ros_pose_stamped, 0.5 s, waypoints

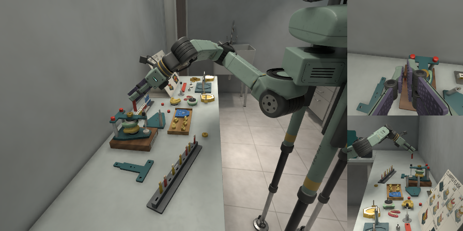R 755 131 251, 77 17 -62, 21 -98 -1, 6. Base. Camera 427 691 503, 26 -84 -48, -96 -27 -5
pose: {position: {x: 0.7551, y: 0.1310, z: 0.2514}, orientation: {x: -0.894, y: -0.094, z: -0.435, w: 0.049}}
gripper: {position: 0.0061}
base: {forward: 0.0000, left: 0.0000, turn_left: 0.000}

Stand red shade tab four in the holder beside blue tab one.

pose: {position: {x: 0.8230, y: 0.0000, z: 0.2505}, orientation: {x: -0.879, y: 0.188, z: -0.429, w: -0.090}}
gripper: {position: 0.0000}
base: {forward: 0.0001, left: -0.0001, turn_left: 0.000}
